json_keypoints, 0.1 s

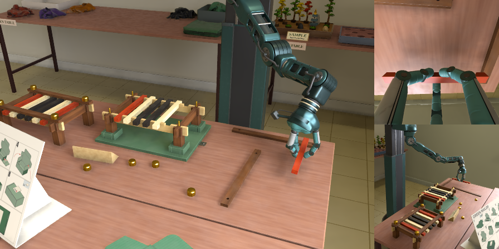R 545 343 796, 0 0 -100, -84 54 0, 19, tips 0 -16 150, 13 7 150, -20 12 153. Base. Camera 1662 386 1466, -82 -32 -47, -36 93 0
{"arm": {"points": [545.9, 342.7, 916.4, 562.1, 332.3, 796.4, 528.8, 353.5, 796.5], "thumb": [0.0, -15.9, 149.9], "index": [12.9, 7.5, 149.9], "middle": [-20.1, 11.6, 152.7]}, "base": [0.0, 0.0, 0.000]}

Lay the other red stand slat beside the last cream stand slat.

{"arm": {"points": [546.1, 341.9, 940.8, 556.0, 335.4, 820.8, 535.1, 348.7, 820.9], "thumb": [0.0, -12.7, 148.7], "index": [6.7, 3.9, 146.8], "middle": [-6.5, 3.5, 146.5]}}
